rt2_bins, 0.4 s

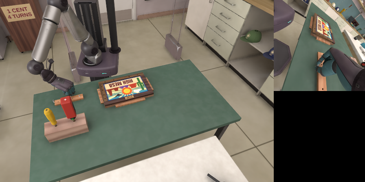R 390 -83 876, 0 0 -100, 8 100 0, 0, tips 15 37 125, 16 58 126, 6 44 73, -10 40 65, -22 39 59. Base. Camera 1136 291 1675, -69 1 -73, 2 100 0

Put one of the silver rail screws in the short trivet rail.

0 127 129 143 128 128 128 255 128 128 128 128 128 128 128 128 128 128 128 128 128 128 128 128 128 128
